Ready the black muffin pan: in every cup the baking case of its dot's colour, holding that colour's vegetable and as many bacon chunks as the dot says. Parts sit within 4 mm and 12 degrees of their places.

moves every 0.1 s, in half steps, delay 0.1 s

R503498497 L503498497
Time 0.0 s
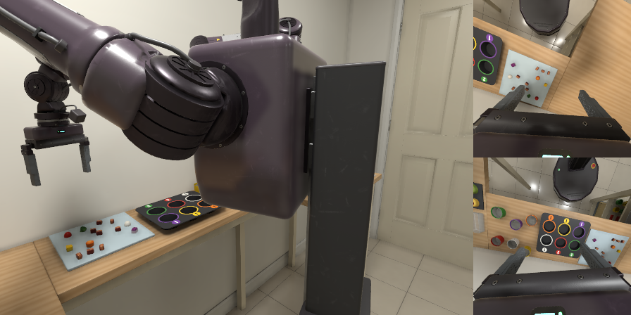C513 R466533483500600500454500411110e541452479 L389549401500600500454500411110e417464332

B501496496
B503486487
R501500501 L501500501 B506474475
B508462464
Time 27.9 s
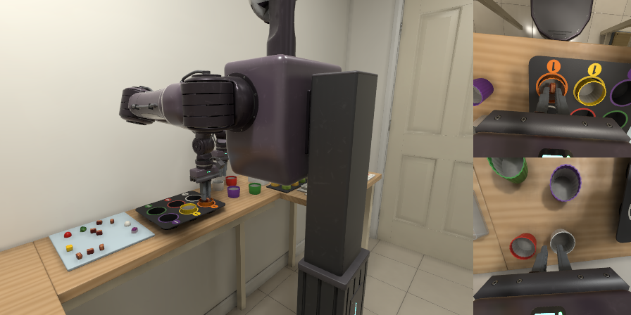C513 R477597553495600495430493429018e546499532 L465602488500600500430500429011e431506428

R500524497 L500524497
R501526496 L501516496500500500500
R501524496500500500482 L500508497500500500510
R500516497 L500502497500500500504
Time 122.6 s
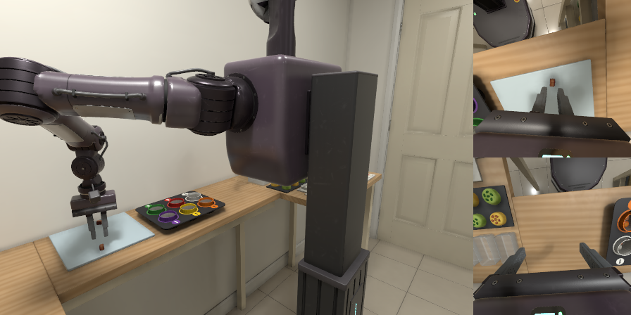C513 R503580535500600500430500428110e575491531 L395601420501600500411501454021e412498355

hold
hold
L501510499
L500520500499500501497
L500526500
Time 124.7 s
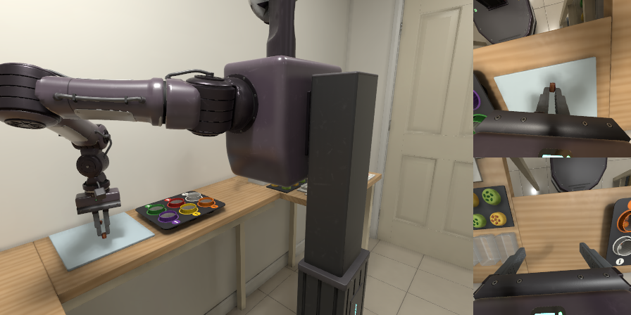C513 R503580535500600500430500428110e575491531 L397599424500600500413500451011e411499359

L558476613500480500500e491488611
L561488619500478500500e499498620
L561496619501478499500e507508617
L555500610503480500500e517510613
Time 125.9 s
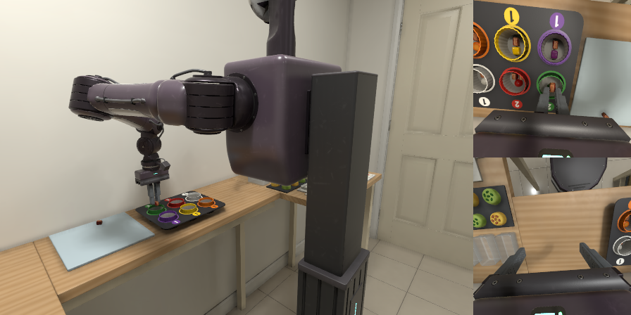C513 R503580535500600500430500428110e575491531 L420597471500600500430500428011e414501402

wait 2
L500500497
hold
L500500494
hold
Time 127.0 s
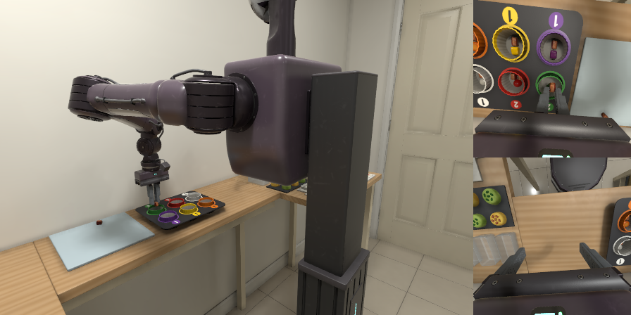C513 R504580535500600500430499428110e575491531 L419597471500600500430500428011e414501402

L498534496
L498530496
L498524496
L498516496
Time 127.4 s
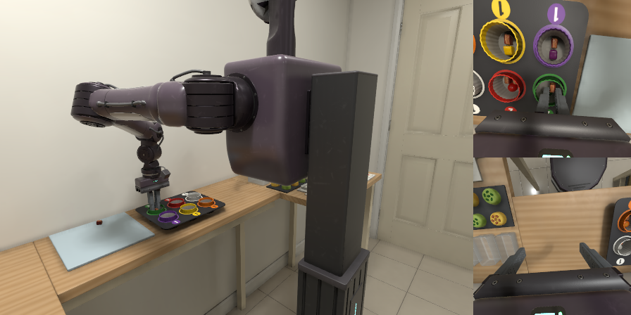C513 R504580535500600500430499428110e575491531 L419604471500600500430500428011e415505403

L498508496500500500510
L500502497500500500504
hold
hold
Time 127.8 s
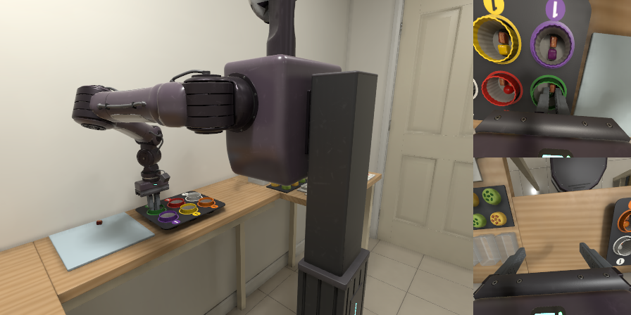C513 R504580535500600500430499428110e575491531 L419607471500600500430500428011e415506403

hold
hold
hold
L504488498
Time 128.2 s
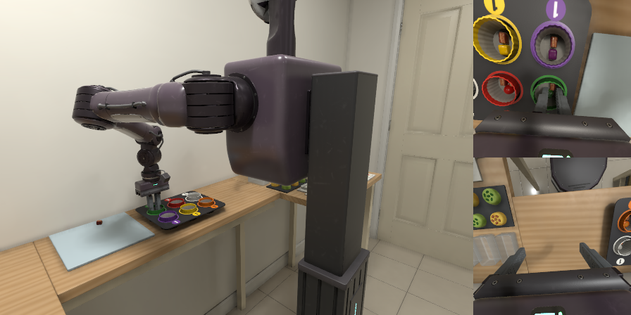C513 R504580535500600500430499428110e575491531 L419607471500600500430500428015e415506403

L506476500
L503462500
L501454499500500500506e500474500
L496460496500496500500e501476501
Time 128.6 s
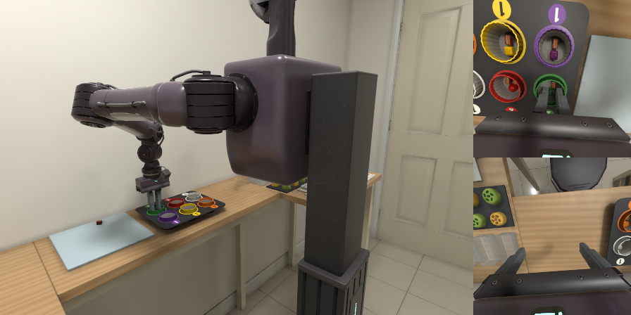C513 R504580535500600500430499428110e575491531 L419601471500600500430500428015e414503403

L483472489500492500500
L456486483500480500500
L430496475500464500500
L409498468500450500500
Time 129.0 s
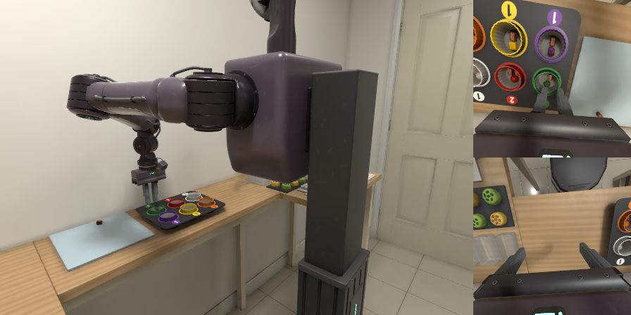C513 R504580535500600500430499428110e574490531 L413596469500600500439500421021e413501399

L396498464500444500500
L389498463500440500500
L390500464500438500500
L397504466501442501500
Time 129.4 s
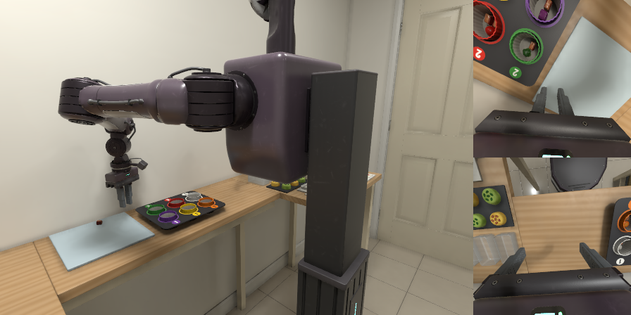C513 R503580535500600500430500428110e575490531 L389596462500600500478500402021e412504396

L412508471501452501500
L437514479500466500500
L466520487499480501500
L487518493500490503500
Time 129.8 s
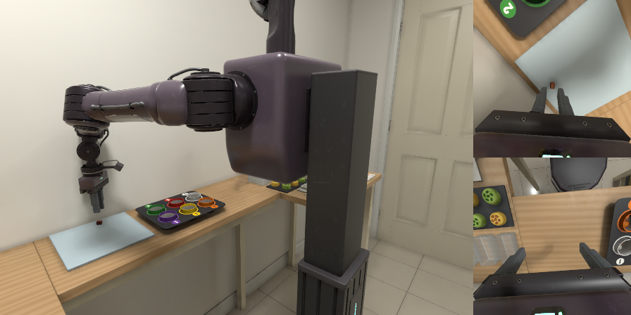C513 R503580535500600500430500428110e575490531 L373598457501600500509500400021e413507399

L496512496
L500508497
hold
hold
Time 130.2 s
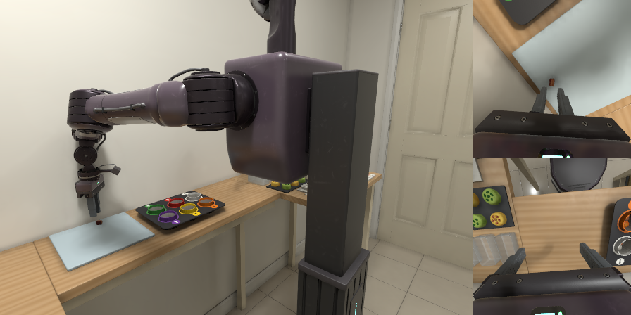C513 R504580535500600500430500428110e574490531 L371601457499600501513501401021e413509399

hold
L503510500
L500522500499500499497e509512528
L500530500e511516535
L500532500497500497500e514520538
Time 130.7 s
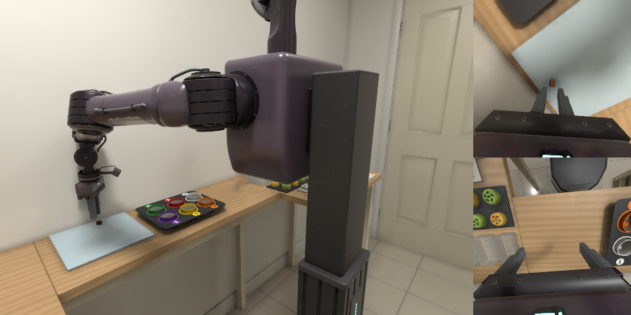C513 R504580535500600500430500428110e574491531 L371603457499600501513501401021e413509400

L501528499494500494496
L501522499494500494500
L501510501496500496497
L501508499
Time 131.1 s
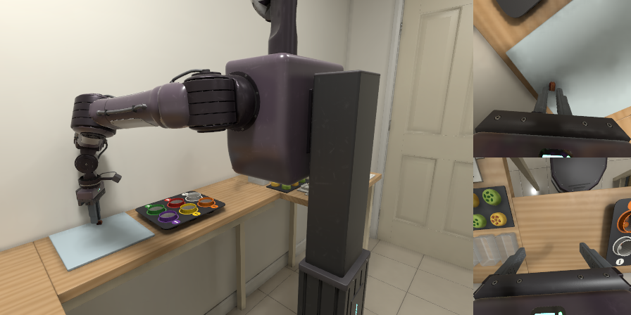C513 R504580535500600500430499428110e574491531 L371607457498600502513503401016e414512400

L501508499494500494497
hold
L501508499494500494497
hold
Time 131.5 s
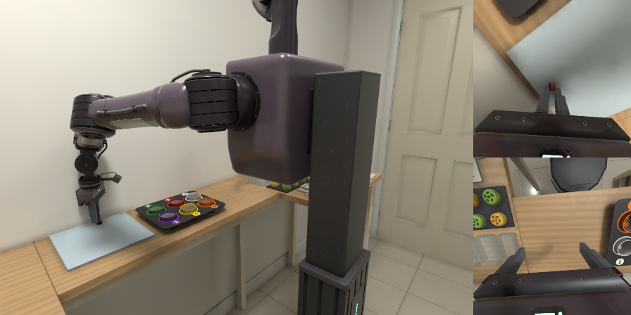C513 R504580535500600500430499428110e574491531 L370607457498600503513503401011e414512400

L504506498
L506496497
L508482494
L514466497493502496500
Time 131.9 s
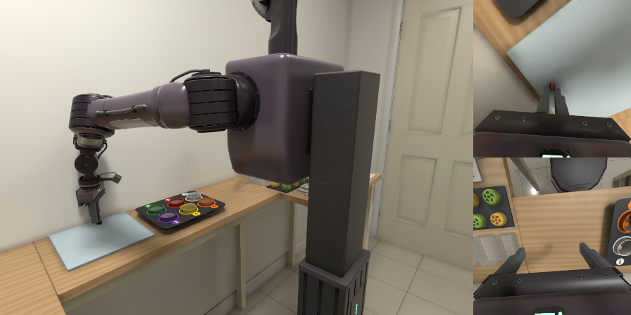C513 R503580535500600500430500428110e574491531 L371607457498600502513503401009e413511399

L523450502494508497500
L547446512497522497500
L573452520499536499500
L595464527500548500500
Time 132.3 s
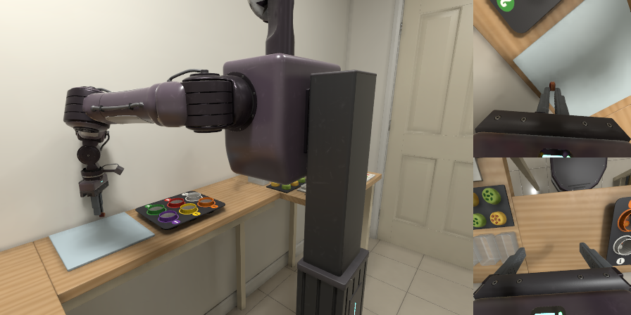C513 R504580535500600500430500428110e575491531 L377598459500600500501500400009e412505397

L610476536499556499500e502474507
L617488537499560499500
L618496535499562499500
L611502531500556500500
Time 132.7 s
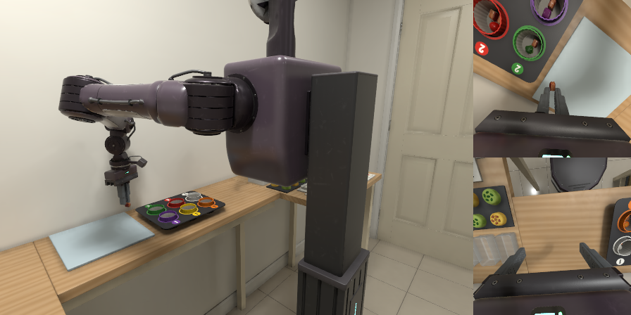C513 R504580535500600500430500428110e575491531 L401594467500600500459499409009e413501398

L597506526500550500500
L570508520501536499500
L540510510501520499500
L517510502e505500513
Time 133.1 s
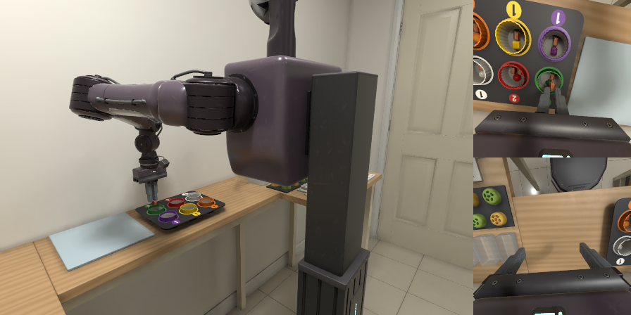C513 R504580535500600500430499428110e575491531 L420595472499600500432499427009e415501403

L504508498500502500500
hold
hold
L500498497501500499500
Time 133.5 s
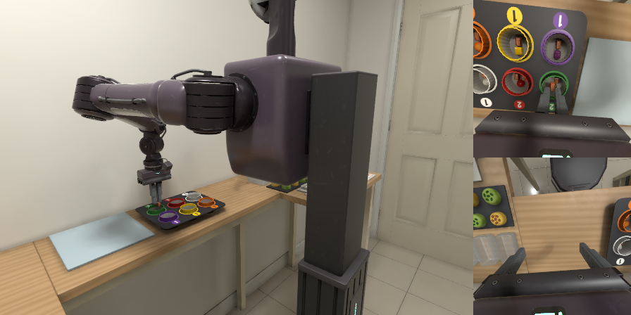C513 R503580535500600500430500428110e575491531 L421597473500600500430499428009e415501404

hold
hold
L501508496
L501520496
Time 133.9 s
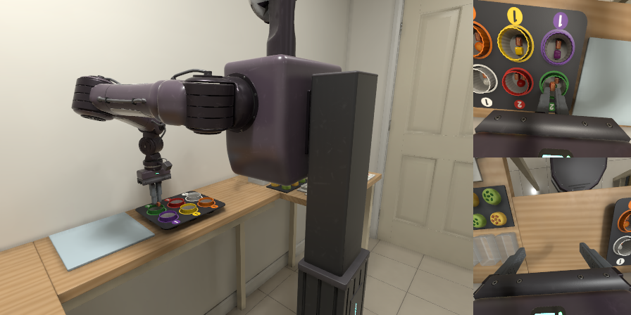C513 R504580535500600500430499428110e575491531 L421597473500600500430500428009e415501404

L501530499
L501532499
L501530499
L500524500
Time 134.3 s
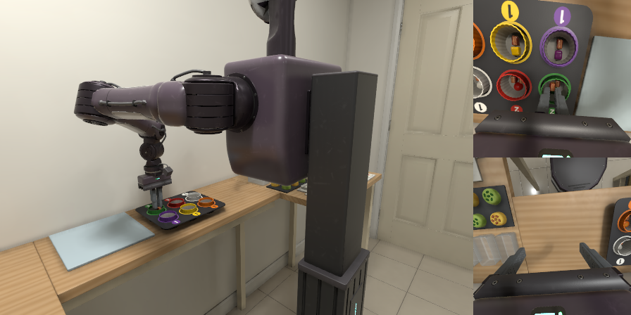C513 R504580535500600500430499428110e575491531 L421603473500600500430500428009e415504405

L501516499
L503508497500500500505
hold
L500500497
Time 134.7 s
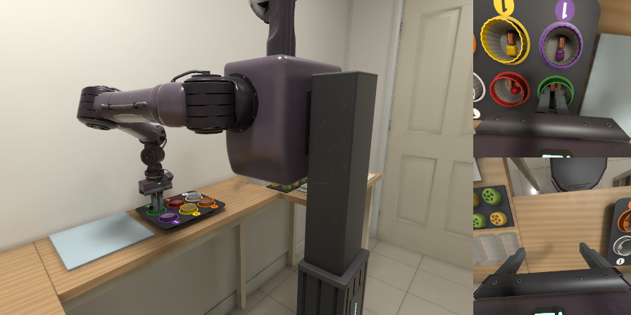C513 R504580535500600500430499428110e575491531 L421607473500600500430500428009e416507406

hold
hold
hold
hold
